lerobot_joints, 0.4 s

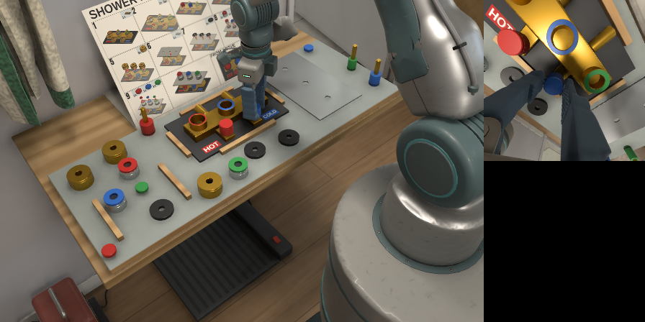R joints 3 38 113 -1 29 143, 528 -30 67, 0 0 -100, 56 -83 0, 35. Torso joints 185. Camera -152 469 773, 57 -38 -73, -58 -81 -4
{"j1.pos": 3.3, "j2.pos": 38.0, "j3.pos": 113.1, "j4.pos": -0.6, "j5.pos": 28.9, "j6.pos": 142.9, "grip.pos": 39, "t1.pos": 184.7}

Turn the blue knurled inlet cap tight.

{"j1.pos": 1.5, "j2.pos": 38.6, "j3.pos": 111.6, "j4.pos": -1.0, "j5.pos": 29.7, "j6.pos": 90.1, "grip.pos": 39, "t1.pos": 184.7}
